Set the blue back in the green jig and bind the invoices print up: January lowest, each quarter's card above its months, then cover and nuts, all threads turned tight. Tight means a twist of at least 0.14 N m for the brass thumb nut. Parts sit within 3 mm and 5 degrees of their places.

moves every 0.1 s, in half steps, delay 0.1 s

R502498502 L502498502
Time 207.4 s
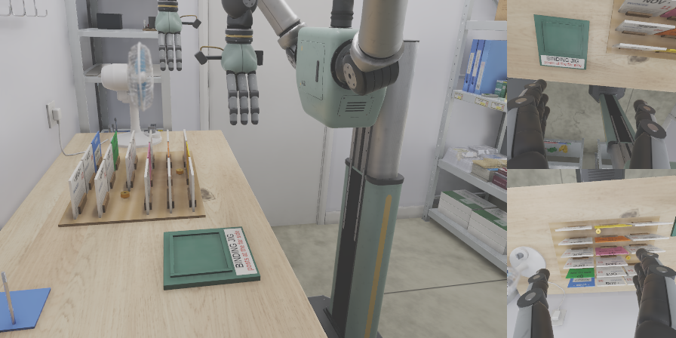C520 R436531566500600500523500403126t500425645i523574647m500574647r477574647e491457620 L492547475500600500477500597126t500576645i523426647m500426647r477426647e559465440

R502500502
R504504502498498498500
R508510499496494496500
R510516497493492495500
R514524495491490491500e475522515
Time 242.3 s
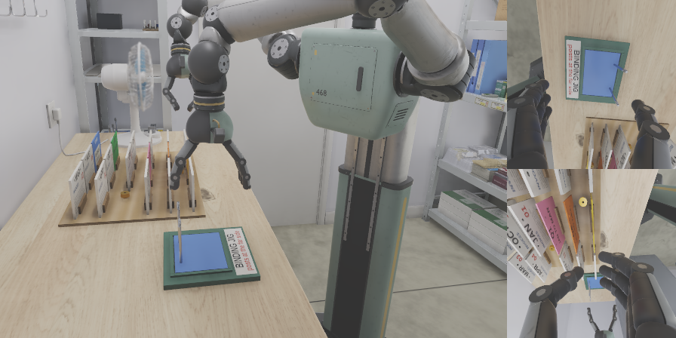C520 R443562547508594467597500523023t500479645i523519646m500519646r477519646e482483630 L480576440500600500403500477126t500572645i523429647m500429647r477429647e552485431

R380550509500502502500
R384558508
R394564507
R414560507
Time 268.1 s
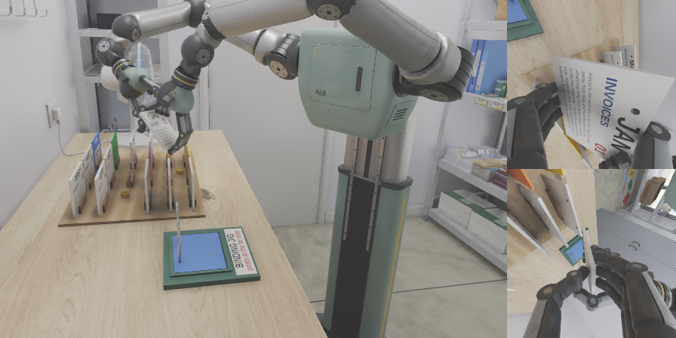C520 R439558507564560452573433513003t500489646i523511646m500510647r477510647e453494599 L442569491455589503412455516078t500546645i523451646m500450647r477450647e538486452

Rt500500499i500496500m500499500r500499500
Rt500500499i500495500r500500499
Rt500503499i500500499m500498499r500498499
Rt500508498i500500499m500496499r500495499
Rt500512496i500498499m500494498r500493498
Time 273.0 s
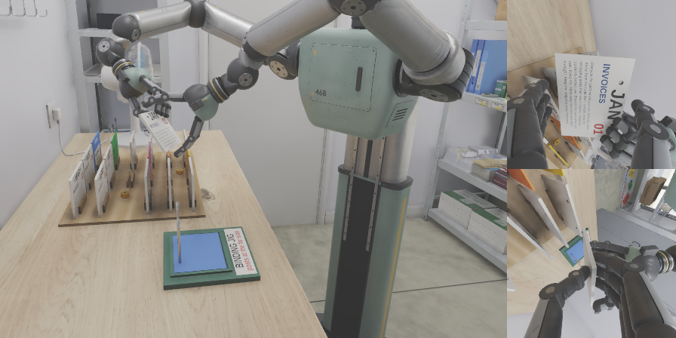C520 R438558508564560452573433512001t500490645i523510646m500509647r477509647e453494599 L445563492419558498442420515126t500572645i523429647m500429647r477430647e545485441

hold
hold
hold
hold
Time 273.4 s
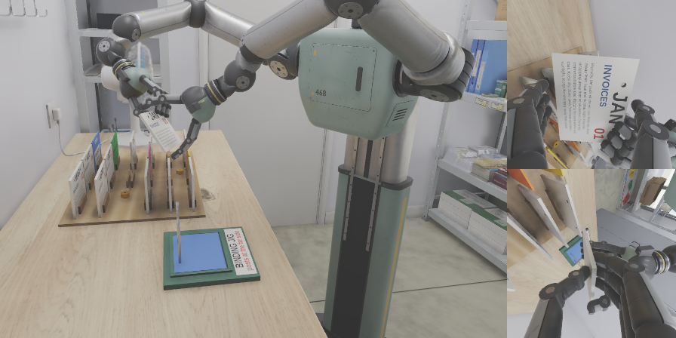C520 R439558508564560452573433512001t500490645i523510646m500509647r477509647e453494600 L445564492418558498443420515123t500571645i523431647m500430647r477431647e544485441

Lt500497500i500503500m500502500r500503500
Lt500496500i500505500m500504500r500504500
Li500505500r500504500
Lt500497500i500504500m500503500r500504500
Lt500497500i500504500m500503500r500504500
Li500504500m500503500r500504500
Lt500497499i500504499m500503499r500504499
Lt500497499i500504499m500503499r500503499
Li500505500m500503500r500504500
Lt500497500i500506500m500505500r500505500
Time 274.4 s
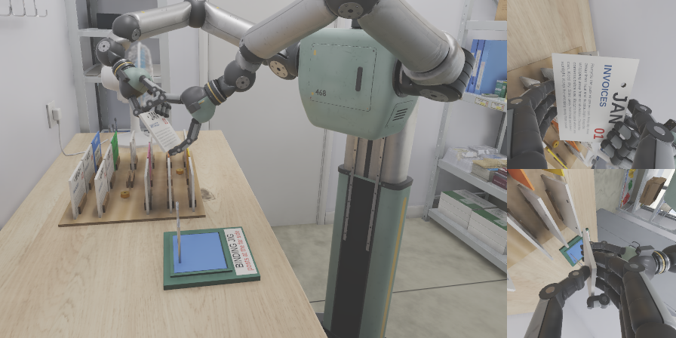C520 R439558508564560452573433512001t500490645i523510646m500509647r477509647e453494599 L445564492418558498443420515108t500564645i523441646m500438647r477441646e544485441

Lt500497500i500506500m500505500r500505500
Lt500496500i500501500r500501500
Lt500501500m500505500r500499500
Lm500505500
Lt500496501i500504501m500501500r500503500
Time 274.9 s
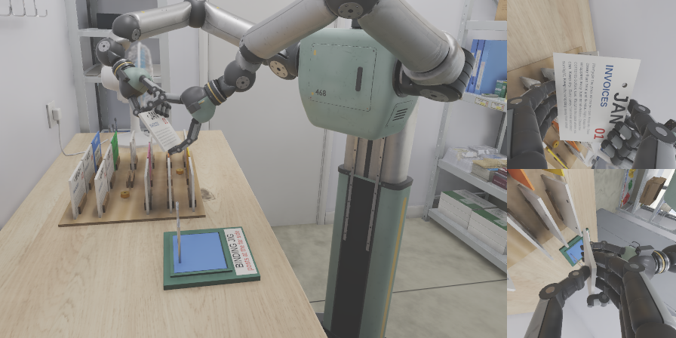C520 R439558508564560452573433513001t500490645i523510646m500509647r477509647e453494600 L445564492418558498443420515103t500564645i523442646m500443646r477442646e544485441

Lt500490502i500506501m500502501r500506501
Lt500486502i500508501m500506501r500508501
Li500508501m500507501
Li500509501m500508501r500508501
Lt500488501
Rt500511495i500494498m500492497r500494498
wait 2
Rt500505498i500497499m500496499r500497499
R504496500t500501500i500500499m500501500r500500499
Rt500499500i500501500r500501500
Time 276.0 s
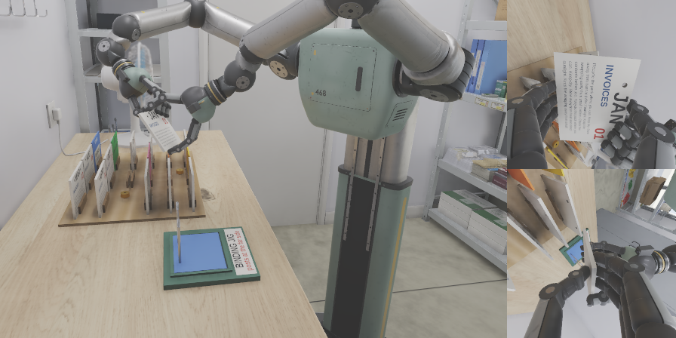C520 R439558508564560452573433513002t500490646i523511647m500509647r477509647e453494600 L445564492418558498443420515101t500562645i523444647m500443647r477443647e544485441

hold
Rt500499500i500501500m500501500r500501500
R502496502t500499500i500501500r500501500
R497488506t500495500i500505500m500505500r500505500
R490482515t500490499i500508500m500508500r500508500 L506498497
R485476534500498504500i500508500r500508500 L512502485501498494500
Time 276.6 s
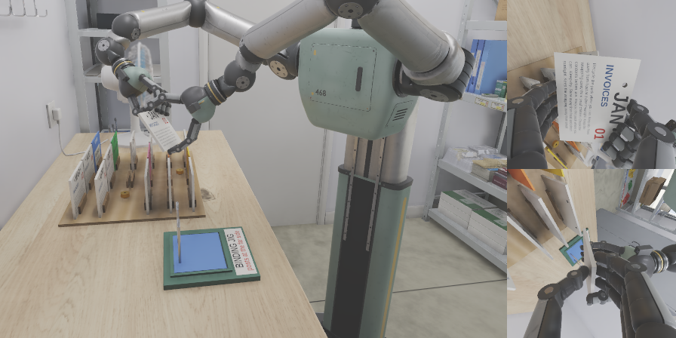C520 R437556509564560452573433513009t500486646i523514647m500513647r477512647e453492599 L445564492418558498443420515101t500562645i523444647m500444647r477444647e544485441

R486478554503498510500t500494499i500505500 L523510467504494483500
R494492581504496518500i500501500 L542518439507490469500
R505512606505494526500 L557526416508486457500
R515526619505494532500 L566532403507482451500e531494467
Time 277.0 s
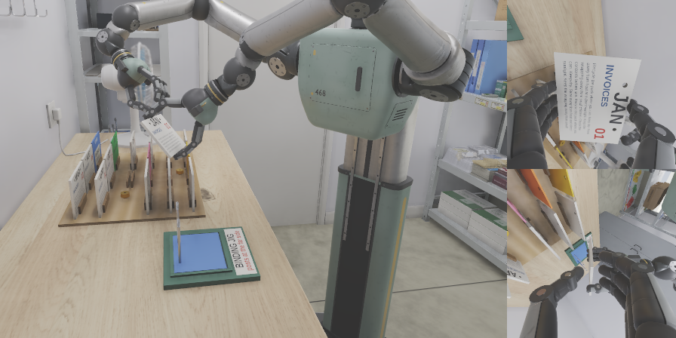C520 R434554523558567454579440513022t500479645i523520647m500519647r477519647e461485607 L451568482430571496429430508101t500562645i523444647m500444647r477444647e550485434

R517532625508492533500 L568534398509480449500e525496473
R517534627508492533500 L566534397508482447500e518504476
R518536629508492533500 L565538391508482445500e508510483
R519538627508492533500 L565542393508480447500e495516492
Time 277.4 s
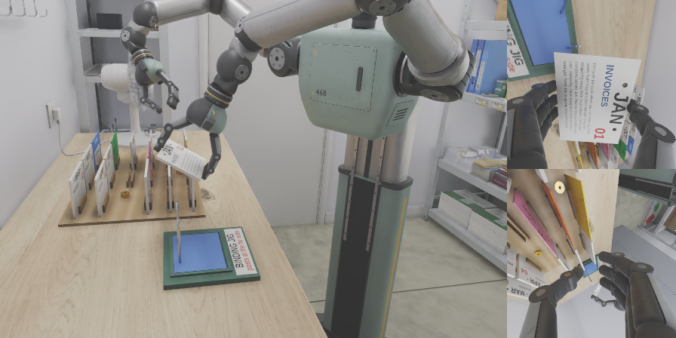C520 R436562550542580458591461515022t500479645i523519646m500519647r477519647e475483623 L466576460462592494408461493101t500562645i523444647m500444647r477444647e555485428

R520538629508492535500 L566544397509480449500
R519542627508492533500 L554542420506486459500
R519550627510492533500 L538538442505490469500
R516558617507494531500 L519522470502494484500
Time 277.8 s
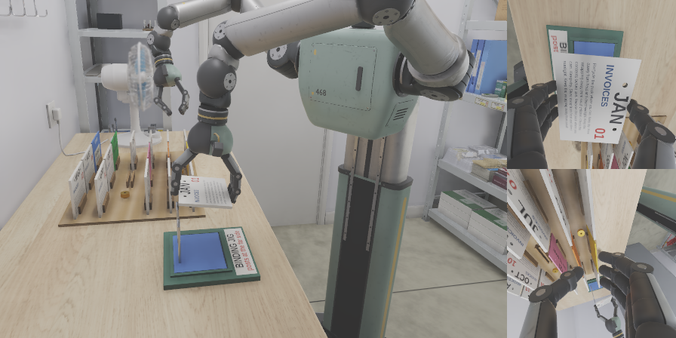C520 R438571577523590462597483519022t500479645i523519646m500519647r477519647e493479634 L479586441495600498402495480101t500562645i523444647m500444647r477444647e552490428

R515560603507494527500 L509508489499498494500
R511544567504496518500
R508526535503498510500
R505512514 L502500498
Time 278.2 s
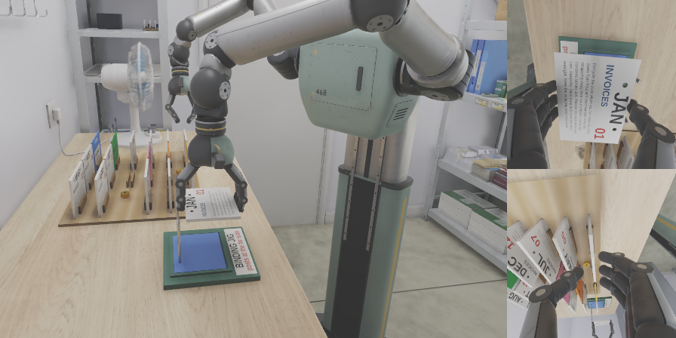C520 R440583596508593465598499522022t500479645i523519646m500519647r477519647e502479638 L481588439500600499402500478101t500562645i523444647m500444647r477444647e551491428

hold
hold
hold
hold
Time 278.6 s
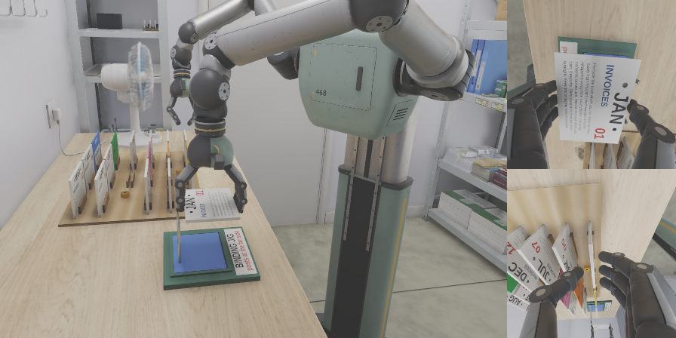C520 R440584597508594466597500522022t500479645i523519646m500519647r477519647e502479638 L481588438500600499402500478101t500562645i523444647m500444647r477444647e551491428

hold
R502508502 L496498498
R504520502 L489498495
R504538502 L479498494500498498500
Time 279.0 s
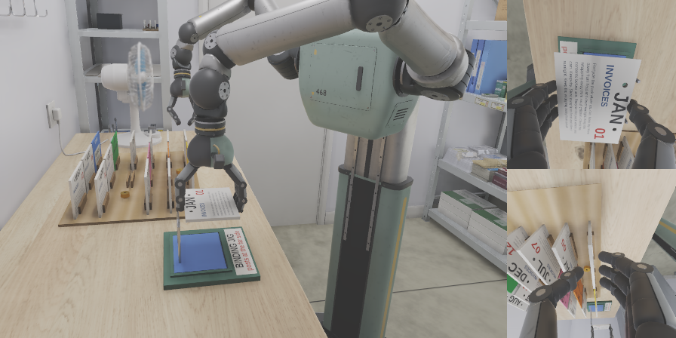C520 R440585597508594466597500522022t500479645i523519646m500519647r477519647e501480638 L480588438500600499402500479101t500562645i523444647m500444647r477444647e550491429

R502550500 L473498495
R502544500 L479498496498500498500
R502528502 L490500497
R504510500 L500502496
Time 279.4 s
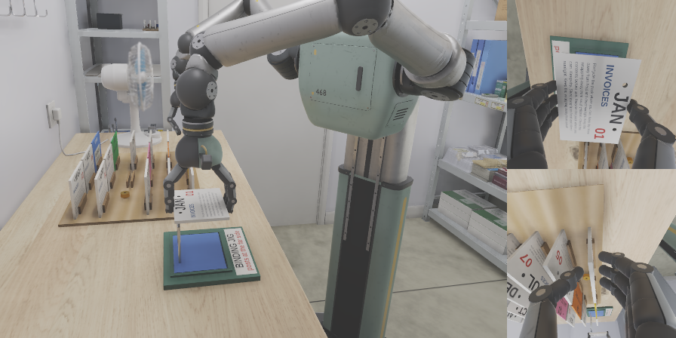C520 R440595597508594466597500522022t500479645i523519646m500519647r477519647e497484639 L474588437502600498403502478101t500562645i523444647m500444647r477444647e545493434

L504506498
L506508499
L504508502
hold
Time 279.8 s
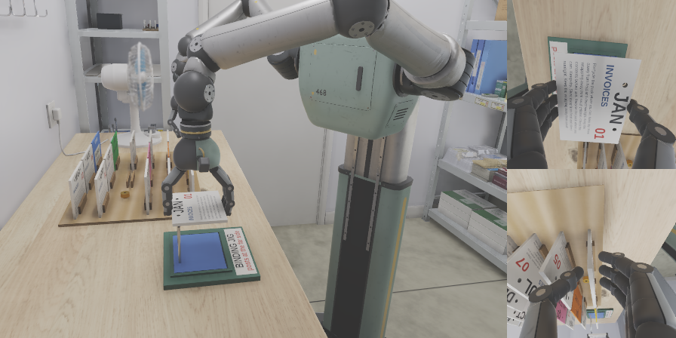C520 R440596597508594466597500522022t500479645i523519646m500519647r477519647e497484639 L475590437502600498403501478101t500562645i523444647m500444647r477444647e545494434

L502500500
hold
L504498500
R504498500
hold
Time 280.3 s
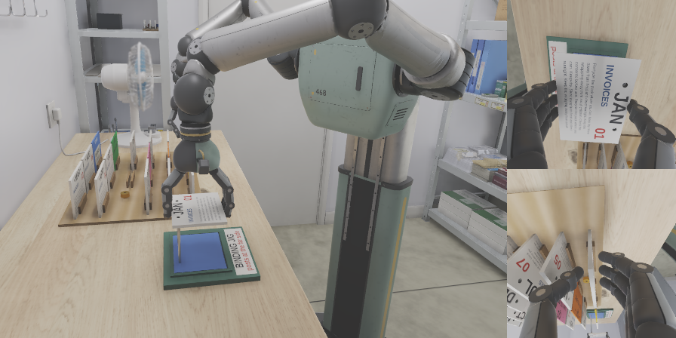C520 R440596597508594466597500522022t500479645i523519646m500519647r477519647e497484639 L474590437502600498403501478101t500562645i523444647m500444647r477444647e545494434

hold
L502490500
L504482502
L512482503
L524488503502500500500
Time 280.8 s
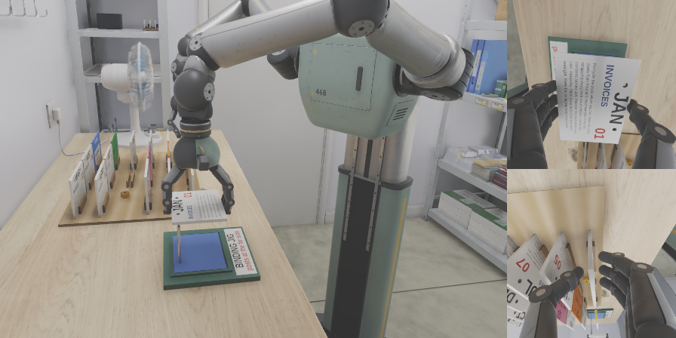C520 R440596597508594466597500522022t500479645i523519646m500519647r477519647e497484639 L475588437502600498403501478101t500562645i523444647m500444647r477444647e546492433

L535494504
L537498506502502500500
L527498505
L514498503
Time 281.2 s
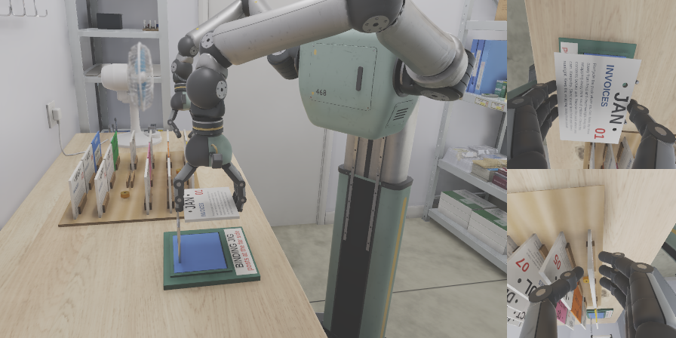C520 R440596597508594466597500522022t500479645i523519646m500519647r477519647e497484639 L481588438502600499402502479101t500562645i523444647m500444647r477444647e550491429

hold
hold
hold
hold
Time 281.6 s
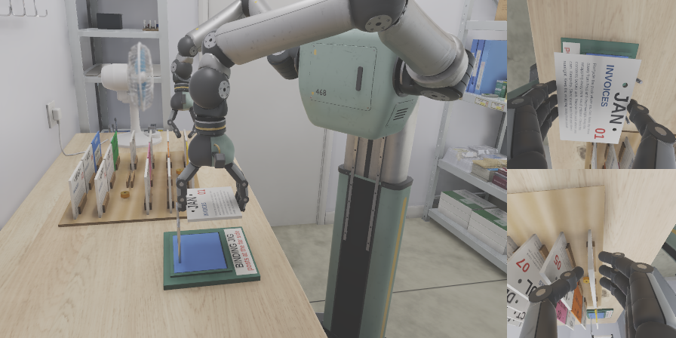C520 R440596597508594466597500522022t500479645i523519646m500519647r477519647e497484639 L481588438502600499402502479101t500562645i523444647m500444647r477444647e551491429

L496498496
L487500495
L477502494
L469502493500498502500
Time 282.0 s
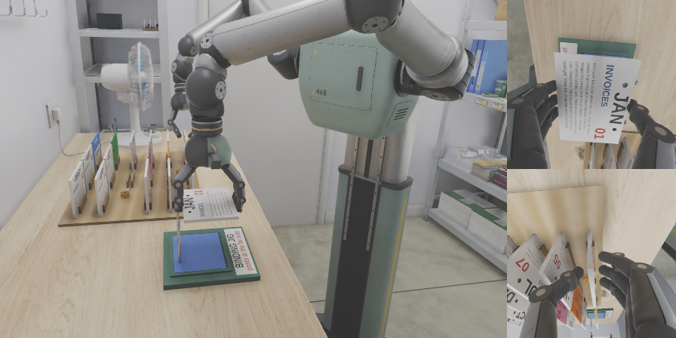C520 R440596597508594466597500522022t500479645i523519646m500519647r477519647e497484639 L478588437502600499402502479101t500562645i523444647m500444647r477444647e548492431

L476502497
L488502497
L500504498
L504506498
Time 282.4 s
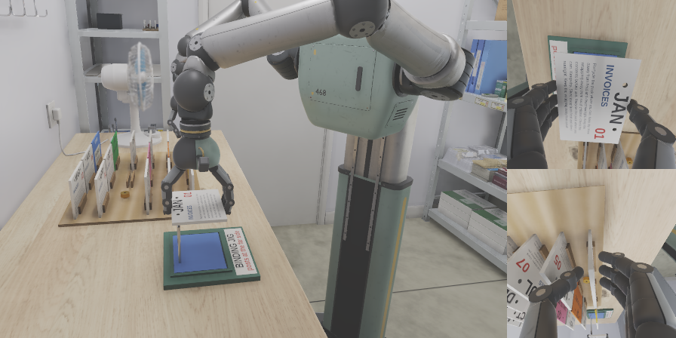C520 R440596597508594466597500522022t500479645i523519646m500519647r477519647e497484639 L474589437502600499402501478101t500562645i523444647m500444647r477444647e545494433

L504508500500500500500
L502506500
hold
L504500500
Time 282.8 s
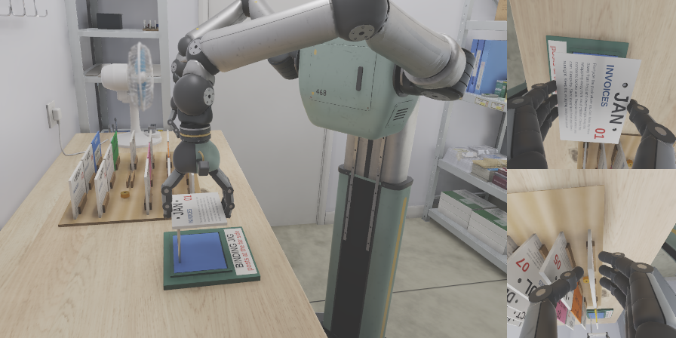C520 R440596597508594466597500522022t500479645i523519646m500519647r477519647e497484639 L474591436502600499402502478101t500562645i523444647m500444647r477444647e545495433

hold
hold
hold
Rt500501500i500499500m500497499r500497499 L502508500
Rt500504500i500495500m500494499r500494499 L502524502
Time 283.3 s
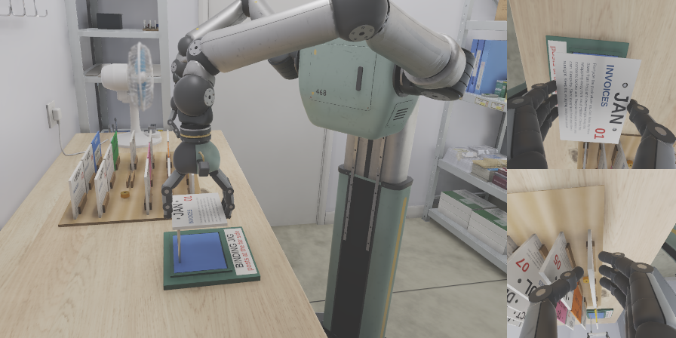C520 R440596597508594466597500522022t500479645i523519646m500519647r477519647e497484639 L474591436502600499402501478101t500562645i523444647m500444647r477444647e545495433

L504544502
Rt500504500i500495500m500495500r500495500 L504558502
Rt500504500i500495500m500496500r500496500 L502564502
Rt500504500i500495500m500496500r500496500 L504562502
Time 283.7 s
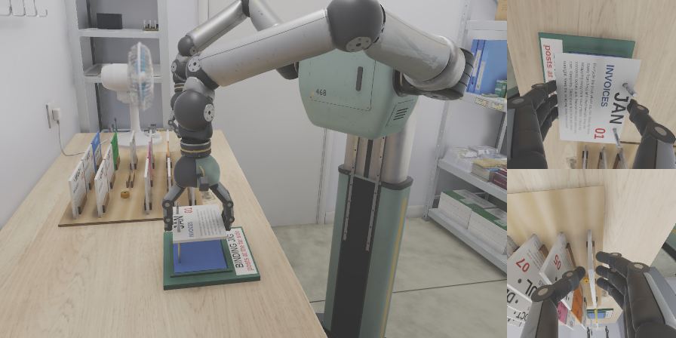C520 R440596597508594466597500522013t500483645i523514647m500513646r477513646e497484639 L474602437502600499402502478101t500562645i523444647m500444647r477444647e543502432

Rt500504500i500495500m500495500r500495500 L504550500
Rt500504500i500495500m500495500r500495500 L504532500
Rt500504500i500495500m500495500r500495500 L502514502t500486501i500507500m500506500
Rt500499500i500495500m500495500r500495500
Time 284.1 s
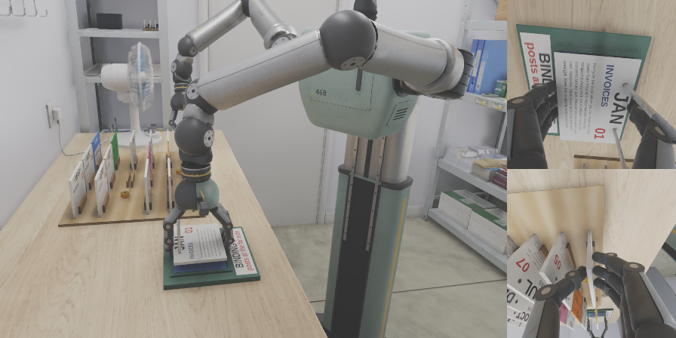C520 R440596597508594466597500522004t500486645i523509647m500508647r477508647e497484639 L474612436502600499402502478101t500562645i523444647m500444647r477444647e541508432

Rt500502499i500499499m500499499r500499499
Rt500507497i500498498m500498498r500498498 L504496500
Rt500512495i500497498m500497498r500498498
Rm500496498r500497498
